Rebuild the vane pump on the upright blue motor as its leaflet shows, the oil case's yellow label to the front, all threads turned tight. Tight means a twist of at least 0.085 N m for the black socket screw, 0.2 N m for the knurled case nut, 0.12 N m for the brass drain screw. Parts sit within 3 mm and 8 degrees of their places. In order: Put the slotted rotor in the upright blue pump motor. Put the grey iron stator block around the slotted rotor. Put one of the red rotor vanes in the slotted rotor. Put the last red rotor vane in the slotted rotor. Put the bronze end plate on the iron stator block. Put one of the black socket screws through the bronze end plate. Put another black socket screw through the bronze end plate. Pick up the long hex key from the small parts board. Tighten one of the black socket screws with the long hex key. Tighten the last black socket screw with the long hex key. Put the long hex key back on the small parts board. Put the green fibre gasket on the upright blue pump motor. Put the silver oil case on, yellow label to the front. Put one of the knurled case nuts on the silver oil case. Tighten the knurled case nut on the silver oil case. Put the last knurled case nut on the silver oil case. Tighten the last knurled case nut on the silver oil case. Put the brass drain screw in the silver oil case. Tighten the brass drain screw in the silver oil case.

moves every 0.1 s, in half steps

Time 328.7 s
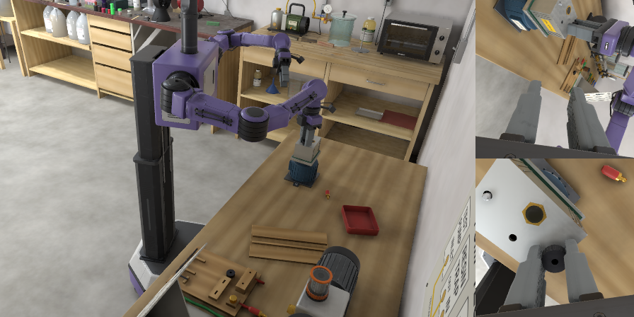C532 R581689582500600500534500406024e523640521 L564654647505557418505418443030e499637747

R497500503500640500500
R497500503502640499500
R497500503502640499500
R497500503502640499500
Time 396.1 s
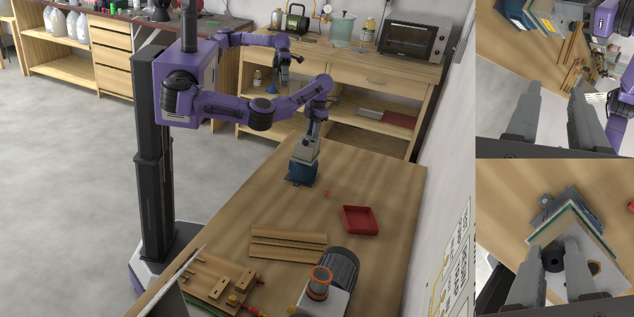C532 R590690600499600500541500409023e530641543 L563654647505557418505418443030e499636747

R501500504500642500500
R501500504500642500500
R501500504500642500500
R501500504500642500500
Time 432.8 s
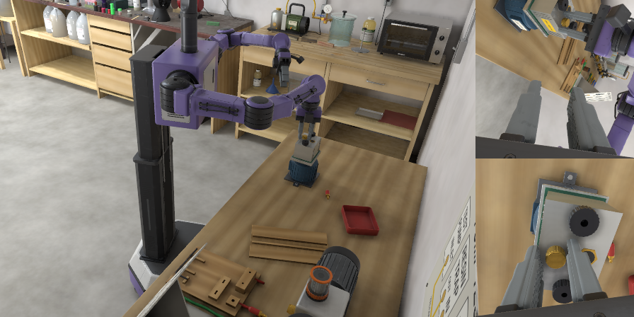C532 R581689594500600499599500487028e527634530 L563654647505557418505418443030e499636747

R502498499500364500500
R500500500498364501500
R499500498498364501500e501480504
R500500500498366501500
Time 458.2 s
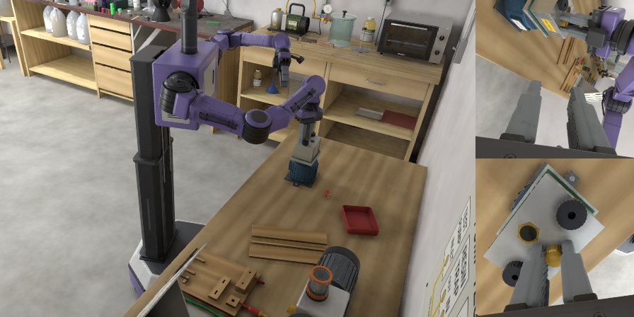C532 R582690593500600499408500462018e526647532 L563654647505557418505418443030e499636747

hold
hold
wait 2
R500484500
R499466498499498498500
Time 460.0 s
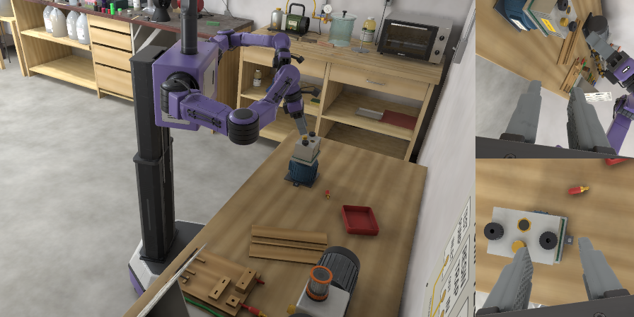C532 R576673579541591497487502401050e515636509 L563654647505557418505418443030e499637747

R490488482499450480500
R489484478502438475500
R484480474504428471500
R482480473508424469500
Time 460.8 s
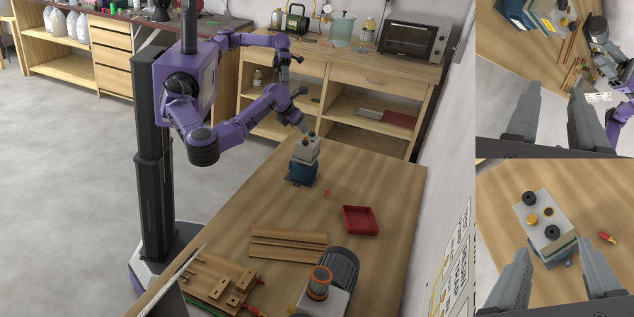C532 R570667572552573545564501423050e486642488 L563654647505557418505418443030e499637747

R486486486511452485500
R489490491509466489500
hold
R497500497503492497500
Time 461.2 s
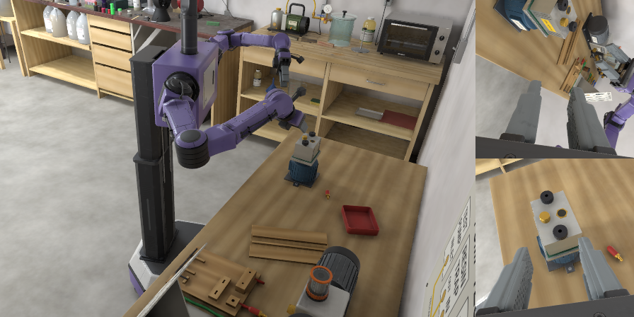C532 R569665570547567557578500437050e479643486 L564654647505557418505418443030e499637747

hold
R500500500
hold
hold
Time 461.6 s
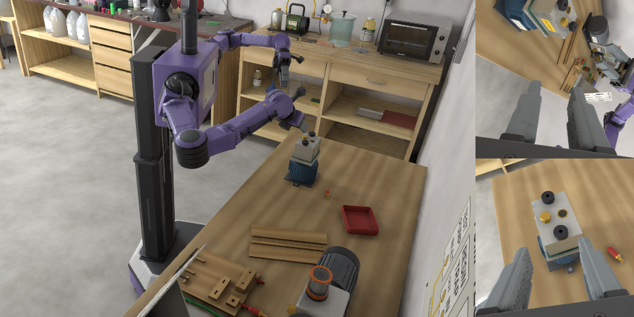C532 R569665570546567558578500438050e479643486 L563654647505557418505418443030e499637747

hold
hold
hold
hold
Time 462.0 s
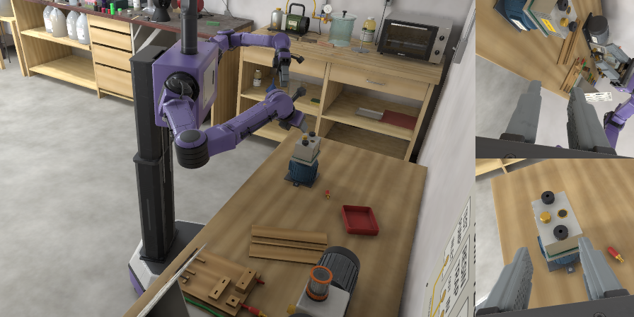C532 R569665570546567558578500438050e479643486 L563654647505557418505418443030e499637747

done
